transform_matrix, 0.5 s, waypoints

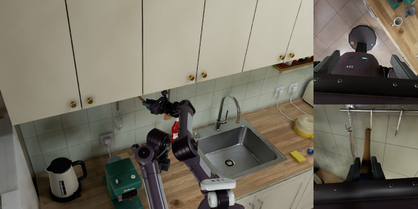R 570 -573 495, 93 -30 -23, -30 -95 5, 23. L 306 -37 557, 0 0 -100, 0 -100 0, 110. Camera 51 702 1489, 27 -76 -59, -94 -35 2
right matrix: 0.232 -0.297 0.926 0.570 -0.024 -0.954 -0.300 -0.573 0.973 0.047 -0.228 0.495; gripper: 0.023
left matrix: 1.000 0.000 -0.002 0.306 0.000 -1.000 0.001 -0.037 -0.002 -0.001 -1.000 0.557; gripper: 0.110

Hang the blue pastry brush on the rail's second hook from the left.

right matrix: -0.200 -0.478 0.856 0.604 0.255 -0.868 -0.425 -0.578 0.946 0.133 0.296 0.431; gripper: 0.000
left matrix: 1.000 0.000 -0.001 0.306 0.000 -1.000 0.001 -0.037 -0.001 -0.001 -1.000 0.556
